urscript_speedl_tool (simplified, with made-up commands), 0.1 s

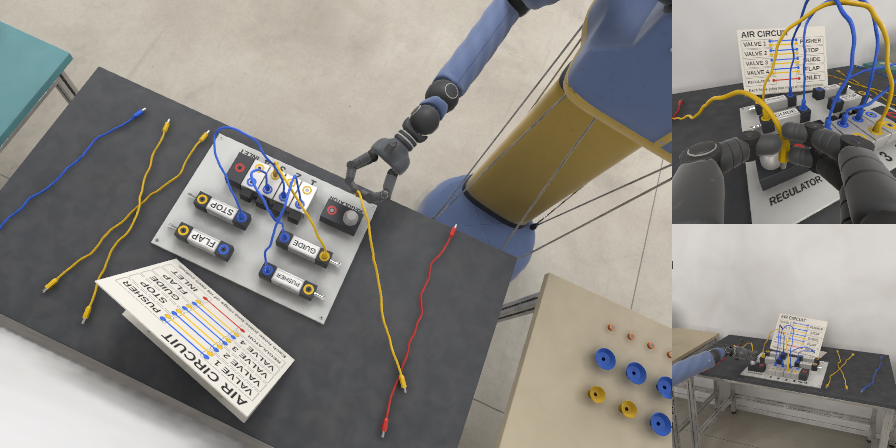R 166 1113 470, -65 37 -66, -68 10 72, 2, tips 0 -14 157, 15 6 162, -15 15 161. Base. Camera 1251, 10 94 32, 99 -10 0

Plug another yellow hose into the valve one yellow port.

speedl(in_tool([0.036, 0.184, 0.062, 0.30, 0.64, -0.02]), a=5)
rq_move(255)
set_thumb([0.000, 0.000, 0.000])
set_index([0.000, 0.000, 0.000])
set_middle([0.000, 0.000, 0.000])
set_base([0.000, 0.000, 0.00])
